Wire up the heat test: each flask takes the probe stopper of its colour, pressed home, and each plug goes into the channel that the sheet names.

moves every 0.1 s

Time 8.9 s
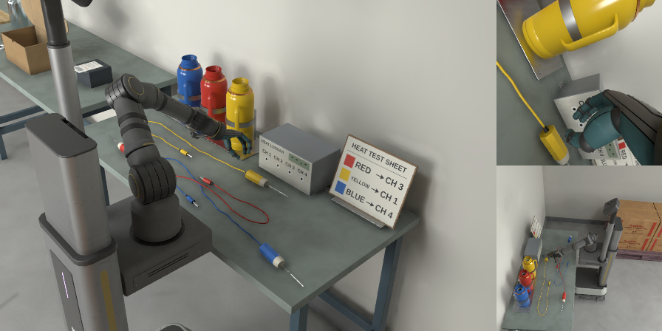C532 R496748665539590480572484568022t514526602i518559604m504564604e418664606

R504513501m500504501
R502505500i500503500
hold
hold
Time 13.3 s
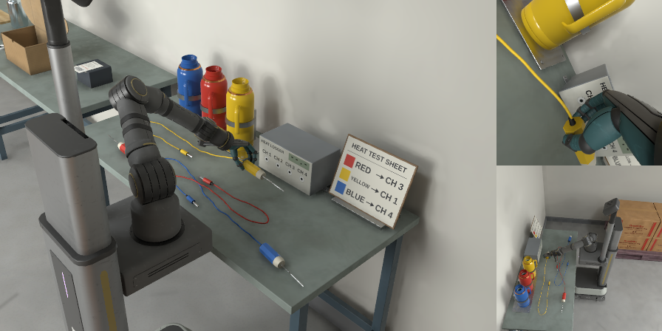C532 R500751660532594486573485566026t513520604i517557605m503558605e420663607

R489434493516506516500
R488433494517507517500
R488432497517507516500
R488432499517507516500
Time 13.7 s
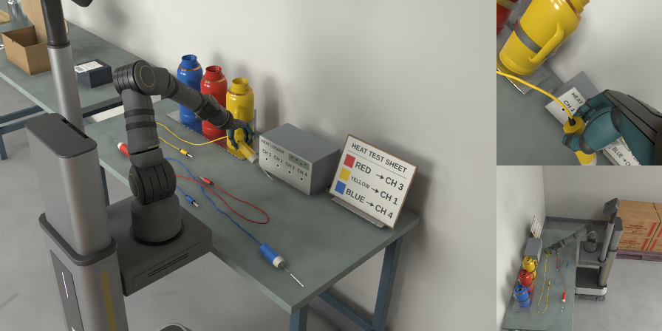C532 R496733659517599500579486559026t513520604i517557605m503558605e429645588

R489433502518506516500
R489433505518506515500
R489434509519506515500
R489435512519507514500
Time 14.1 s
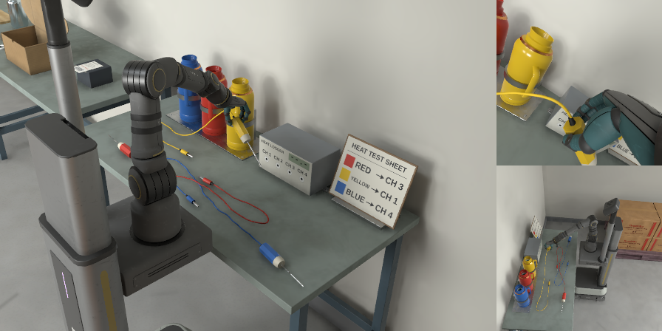C532 R491709661499598521586490550026t513520604i517557605m503558605e439637570

R490435516519507514500
R491436519519507514500
R492438523520507513500
R492440527521507512500
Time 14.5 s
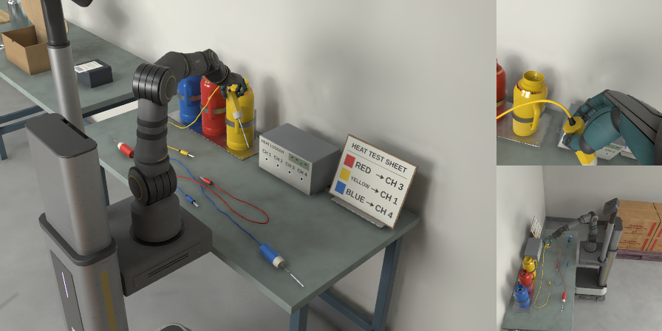C532 R488689667488590541591493542026t513520604i517557605m503558605e445637562

R493442532521506511500
R495445536521506511500
R498448541521506511500
R500452545522507510500
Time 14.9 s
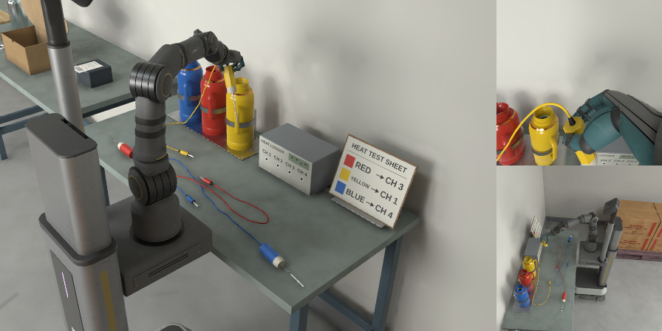C532 R485671679481577561594496534026t513520604i517557605m503558605e442637566

R503457550522507510500
R507462554523507509500
R512471558523506509500
R517479559522506508500
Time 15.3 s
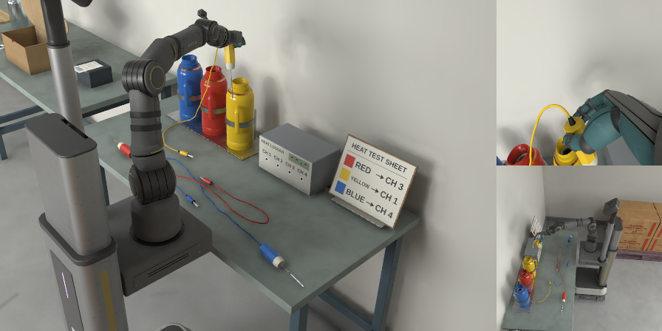C532 R487658696480558579597499526026t513520604i517557605m503558605e436640580

R520488555519505507500t501520494
R522494549515505505500
R520499540510503503500
R518501531
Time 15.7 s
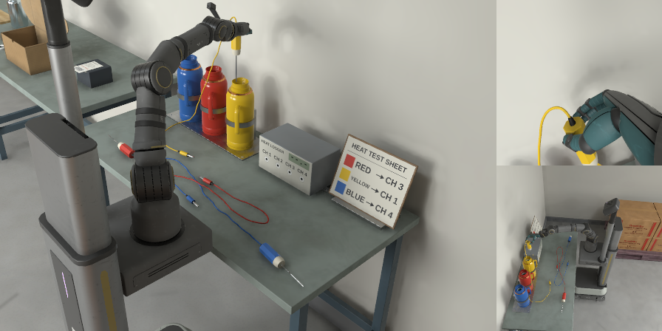C532 R492654712481543588598500521026t513520604i517557605m503558605e439649596

R512501520
hold
hold
hold
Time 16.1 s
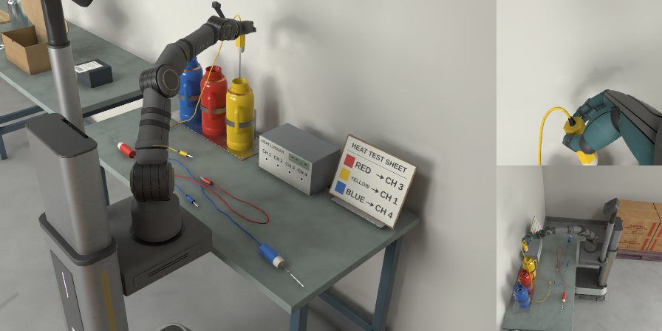C532 R495655717481541589598500521026t513520604i517557605m503558605e442653601

hold
hold
R501511500501500500500
R500523500502500499500
R500538501
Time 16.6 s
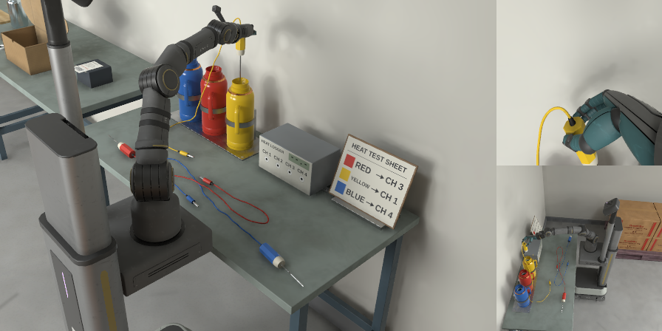C532 R495659718481540590598500521026t513520604i517557605m503558605e442653601

R500548500
R500554500
R501554499
R500548499
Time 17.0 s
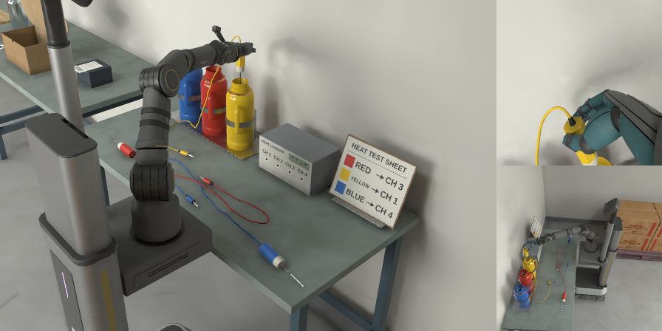C532 R495675718481539590598499521026t513520604i517557605m503558605e442652600

R500539499
R500529499
R501521499
R501514499
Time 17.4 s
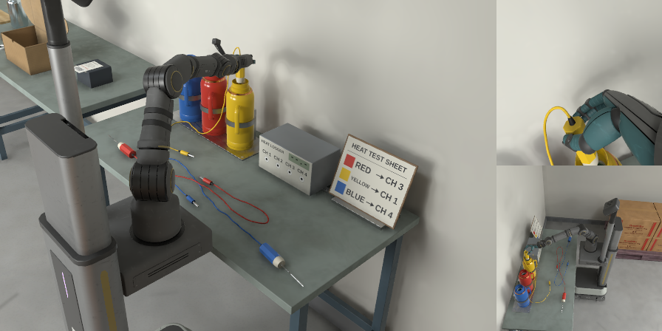C532 R495683718482539590598499521026t513520604i517557605m503558605e445652600

R501509500
hold
hold
hold
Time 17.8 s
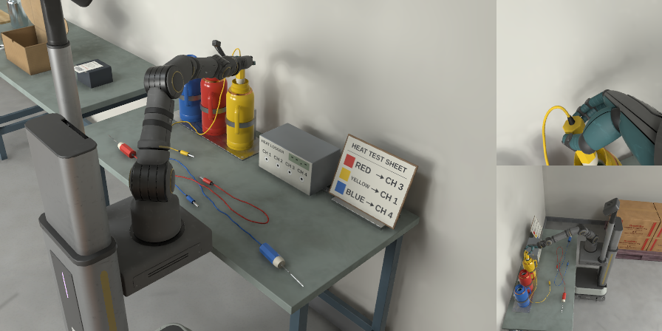C532 R495684718482538590598498521026t514520604i518557605m503558605e445652600

hold
hold
Rt499520494
hold
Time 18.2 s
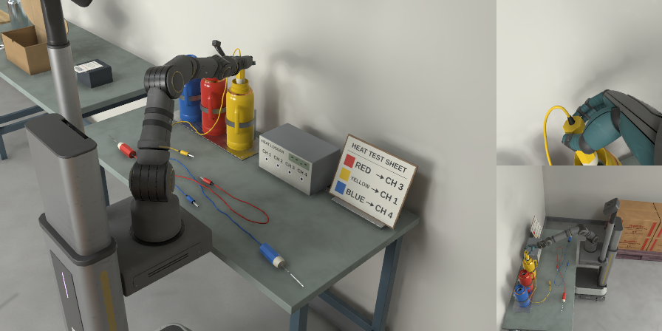C532 R495684718482538590598498521026t514520604i518557605m503558605e445653600

R501505501t499523493i500485496m500492498
R501512501t501534485i499478491m500488495
R501520501t502537483i499476490m500487495
R500528501t502538482i499475489m501486495
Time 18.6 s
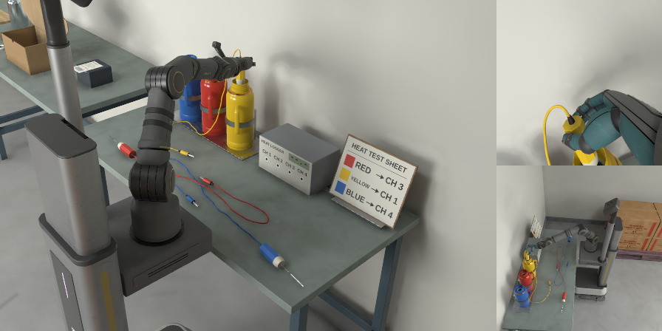C532 R495685718482538591598498520025t514520604i518557605m503558605e446653600

R500534501
R501533501i497475490
R501532501
R501529501
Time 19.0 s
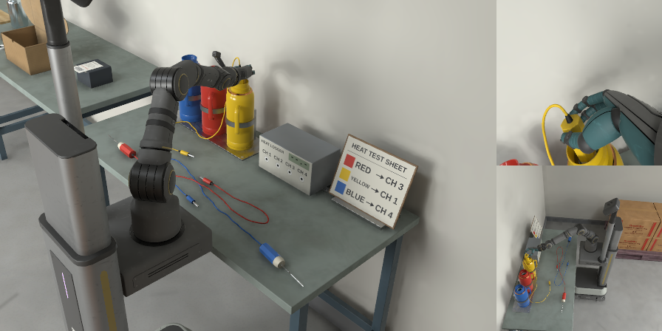C532 R495694718482538591598498521024t517520604i524556605m505557605e449654601

R501525500
R501519500
hold
R501507501
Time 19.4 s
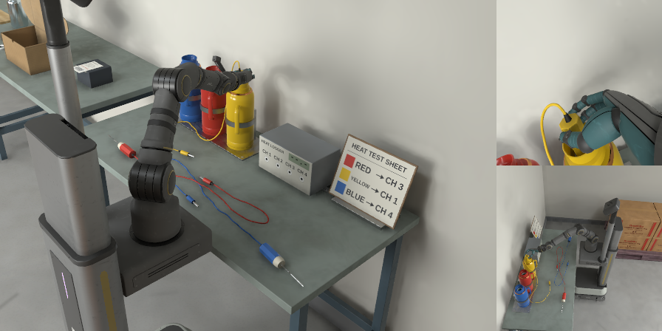C532 R495697718482538591598499520024t519519605i527556605m505557605e450655602

R501503501
R501501501t499539481i490477490
hold
hold
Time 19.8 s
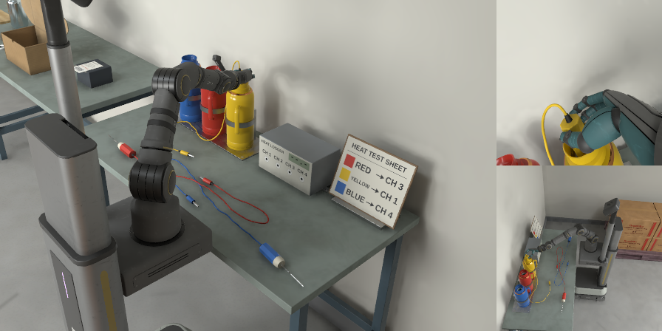C532 R495697718481539590598499521024t518520604i525556605m505557605e450655602

hold
Rt499532487i493480492m499489496
Rt499513497i497492498m500496499
Rt500499500i501500500m501500500
Ri502501500m501501500
Rt500499500i501501500m500502500
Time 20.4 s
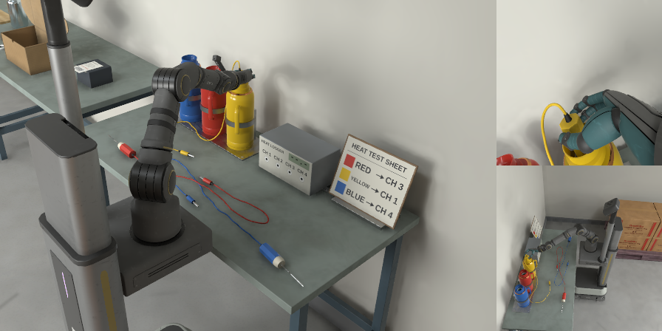C532 R495697718481539590598499521028t519517605i525558605m505559605e450655602

Rt499499500i501502500m500502500
Rt499495500i500505500m500505500
Rt496493500i497508500m499507500
Rt496496500i496505500m499504500
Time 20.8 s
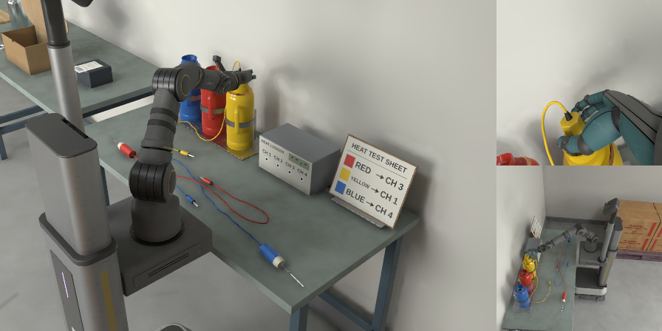C532 R495698718481539590598499521040t517512605i523565606m505565605e450655602

Rt496499500i496502500m499502500
Ri496500500m499500500
R501496499499500500500t498501500i497500500
R501493499499500501500
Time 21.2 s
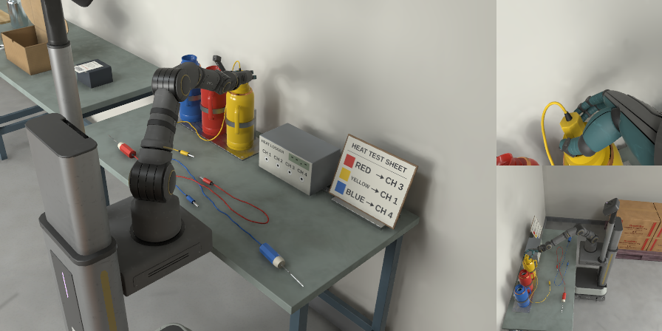C532 R495697718481540590598499521041t513512605i519566606m504566605e450655602

R501493498i499500500
hold
hold
hold
R501499500t500503500i500497500m500498500
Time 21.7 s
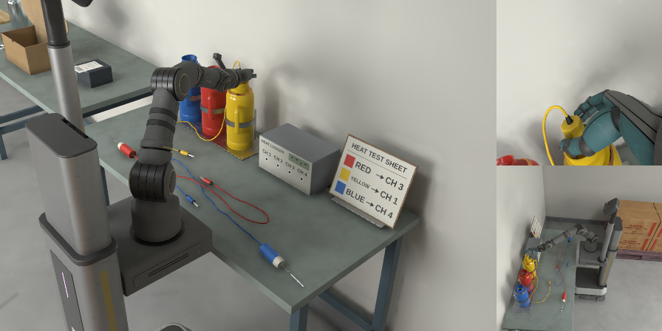C532 R495696718481540590598500521040t513513605i518565605m503566605e449654601

Rt500506500i500495500m500495500
Ri500495500m500495500
Rt500505500i500494500m500495500
Rt500505500i500494500m500495500
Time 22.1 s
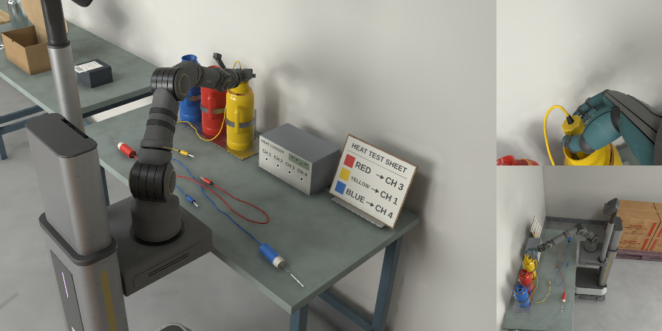C532 R495696718481540590598500521030t513518605i518560606m504560605e449654601

Rt500500499i500494500m500495500
Rt500504499i499497499m500499499
Rt501513497i499494498m500498499
Rt502522494i499490496m500496498
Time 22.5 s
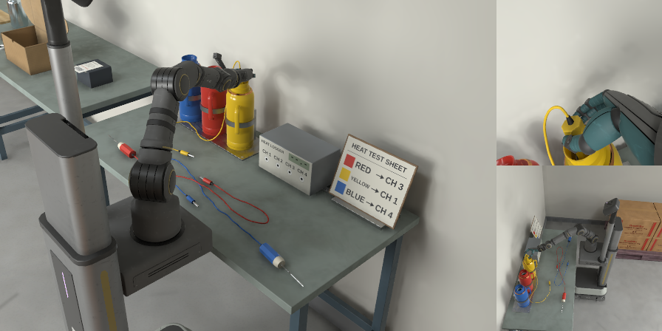C532 R495696718481540590598500521027t513519604i518558605m504559605e449654602

Rt502522494i500488496m500494498
Ri500487496m500493498
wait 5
R501505499t502525492i499484495m500492497
R501510500t504536484i499477491m500488495
R501515500t504537483i499475490m501487495
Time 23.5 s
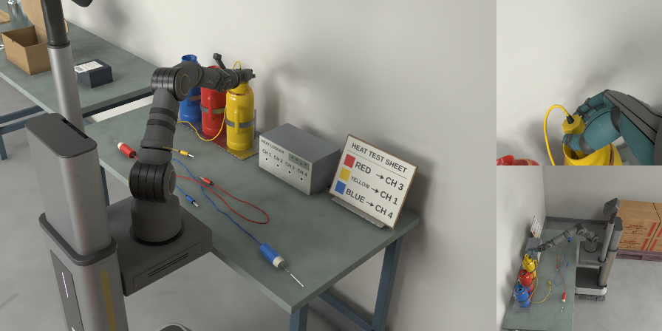C532 R495696718481539590598500521025t514520604i519557605m503558605e450654602

R501518500t504538482i498474490m501486495
R500517501
hold
R500509501
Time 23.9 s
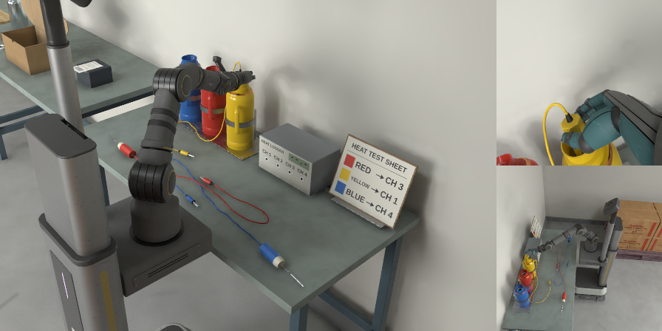C532 R495698718482538591598499520024t516521604i518557605m505558605e451655602

R500504501
hold
R500504502
R501504501498500501500
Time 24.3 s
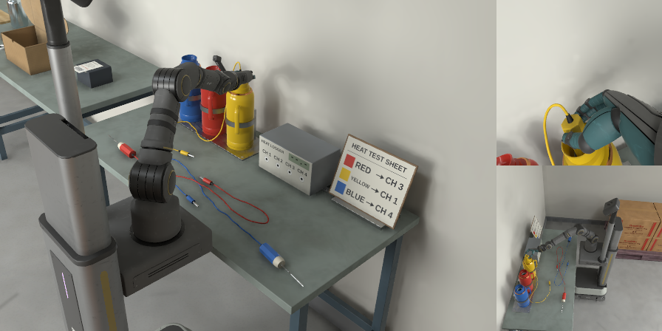C532 R495697718481539590598499521024t515521604i518557605m504558605e450655602

R501505501
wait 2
Rt502530488i499480493m500490497
Rt501511497i500493498m500496499
Rt500499500i500501500m500501500
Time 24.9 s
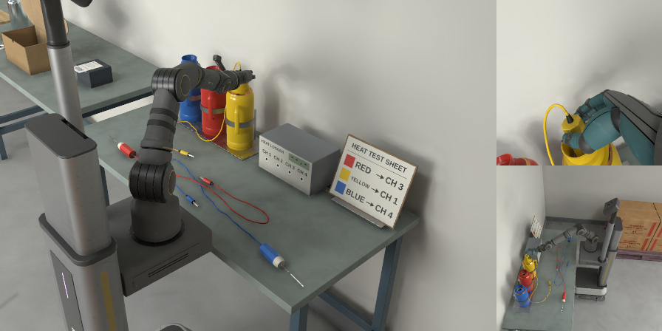C532 R495697718482540590598499520025t515520604i518557605m504558605e450655602

R500505501t500499500i500501500m500501500
Rt499499500i500502500m500502500
Rt499499500i500502500m500502500
Rt499494500i500505500m500506500
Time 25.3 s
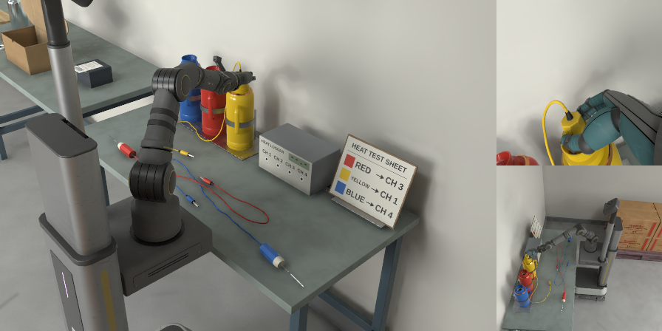C532 R495699718481540590598500521030t515518605i518560605m504560605e450655602

Rt499492500i500508500m500508500
Rt498495500i500505500m499506500
Rm499502500
R502498498
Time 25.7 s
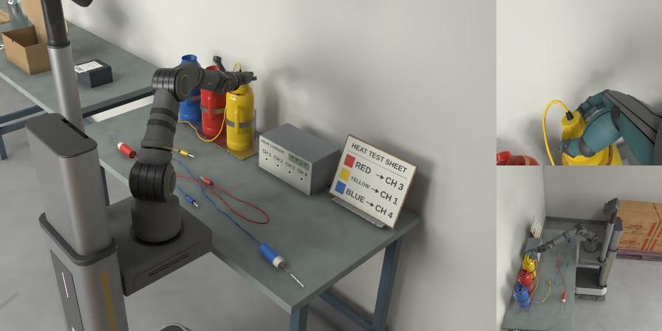C532 R495699718481540590598500521043t513511605i518566605m504568605e450655602

R503494490
R505488480t500501500
R506483469499499500500
R506481462497498499500
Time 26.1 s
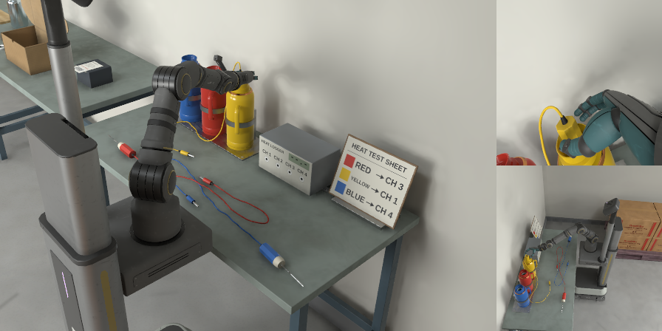C532 R496696714481540590598500521042t513512605i518566605m503567605e451652598

R503486454491495498500
R499493449486491496500
R492504446482489495500
R487515446480488494500
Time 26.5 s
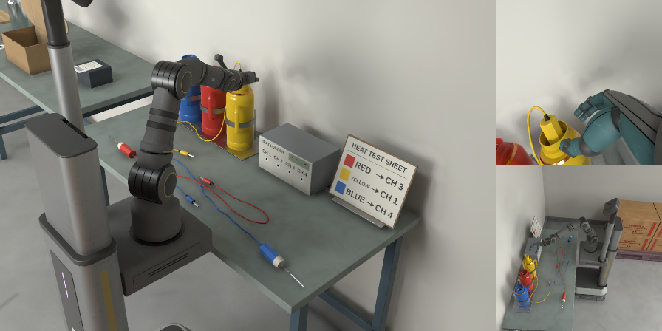C532 R496694699477551583596500527042t513512605i518566605m503567605e453644585

R481524449479487493500
R479531452479487492500
R477536455479487492500
R476539458480487491500
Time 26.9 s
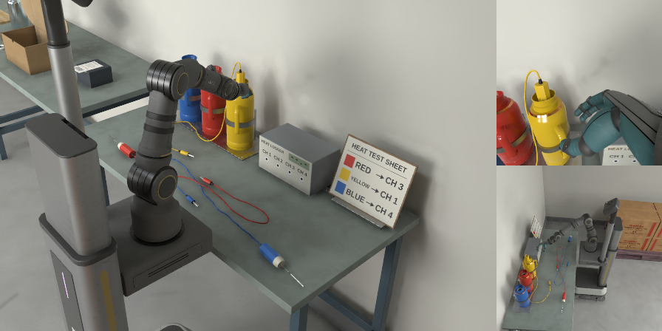C532 R490703683472570566592499540042t513512605i518566605m503567605e451639574

R476541461480487491500
R476543463480487490500
R476545465481487489500
R476547467481488488500
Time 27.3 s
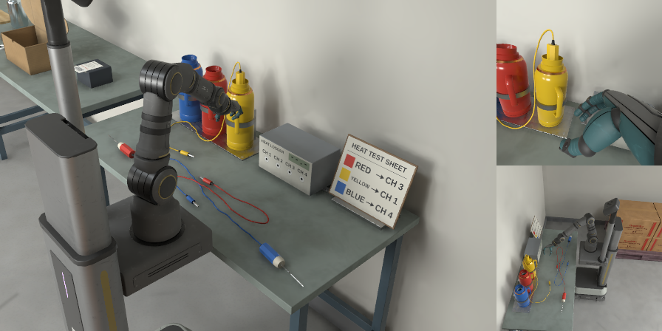C532 R482717670472585546585500552042t513512605i518566605m503567605e447638571

R477547469482488488500
R478548472483488488500
R480548475484488488500
R480548478485488488500
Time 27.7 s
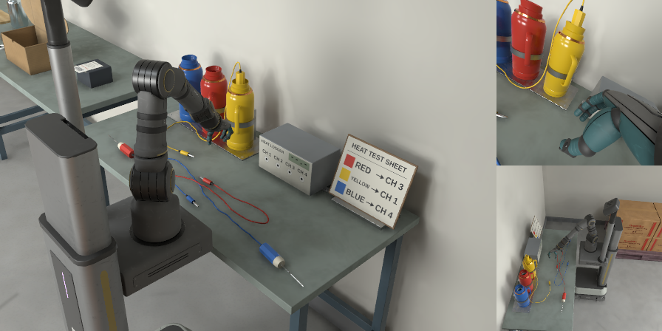C532 R476730661478593528579500562042t513512605i518566605m503567605e442639575

R482548481485489487500
R484549485486489486500
R487545489489491487500e446527539
R492539493493493491500e453529535
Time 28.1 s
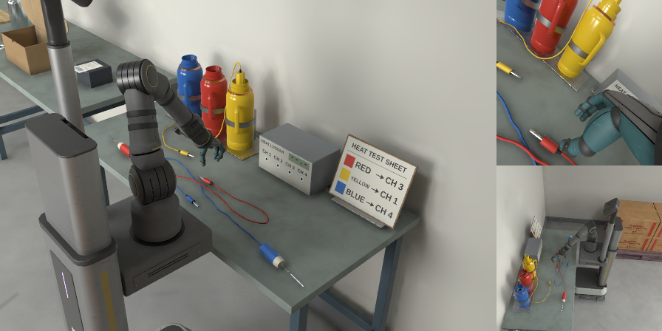C532 R470746655489599510571501571042t513512605i518566605m503567605e429644586

R495528496496496495500e466524525
R498517498
hold
hold
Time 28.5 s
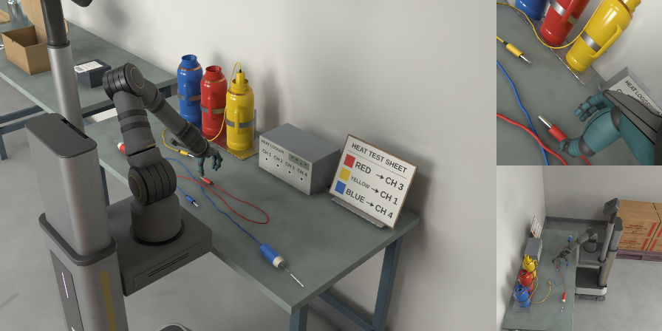C532 R468755654495600505567500574042t513512605i518566605m503567605e420650592

R501500500
hold
hold
R501505500t500505500i500495500m500495500
R500510500m500490500
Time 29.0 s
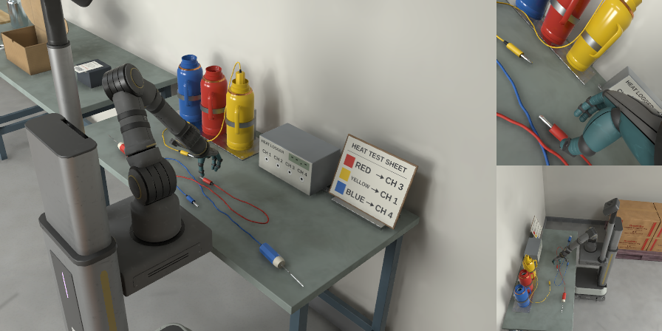C532 R468756654495600505567500574037t513514605i518564605m503564605e420650593

R500515500t500505500i500495500m500495500
R500517500t500504500i500495500m500495500
R500517500t500504500i500495500
R500517500t499500500i500499500m500499500
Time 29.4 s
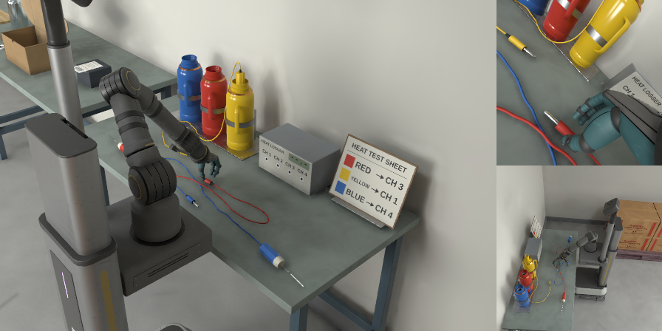C532 R468762654495600505567500574026t513519605i518558605m503558605e417655597

R500517500t500510498i500493498m500496499
R500516500t500502500i500499500m500499500
R501511500t501509498i500494499m500497499
R501506500t500498501i500502501m500501501
